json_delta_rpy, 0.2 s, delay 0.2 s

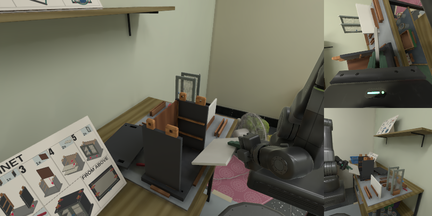R 250 137 144, 71 -55 -43, -40 18 -90, 8. Base. Camera 179 752 614, 46 -75 -48, -86 -51 -2

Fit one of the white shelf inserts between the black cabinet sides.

{"arm": {"position": {"x": -3.0, "y": 12.7, "z": -3.7}, "rotation": {"roll": 1.0, "pitch": -8.1, "yaw": -0.5}, "grip": 0.00}}
